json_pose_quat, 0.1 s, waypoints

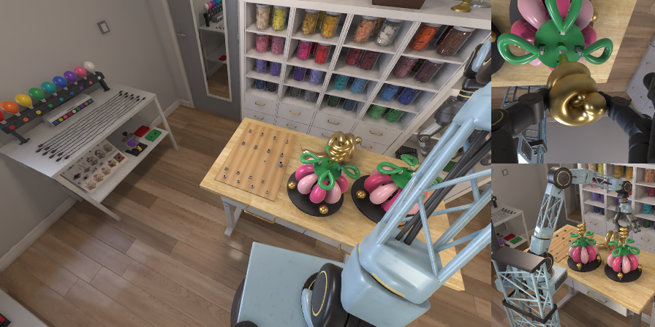R 573 -341 364, -30 -16 -94, -11 -97 20, 49, tips 0 -37 175, 30 95 176, 0 35 178, -30 100 175. Base. Camera 13 220 848, 59 14 -79, 22 -97 0
{"arm": {"position": [0.573, -0.341, 0.364], "rotation": [0.092, 0.982, -0.071, -0.148], "gripper": 0.049, "thumb": [0.000, -0.037, 0.175], "index": [0.030, 0.095, 0.176], "middle": [0.000, 0.035, 0.178], "ring": [-0.030, 0.100, 0.175]}, "base": [0.000, 0.000, 0.000]}

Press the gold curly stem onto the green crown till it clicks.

{"arm": {"position": [0.573, -0.341, 0.362], "rotation": [0.089, 0.982, -0.075, -0.147], "gripper": 0.034, "thumb": [0.000, -0.017, 0.170], "middle": [0.000, 0.004, 0.168]}, "base": [0.000, 0.000, 0.001]}
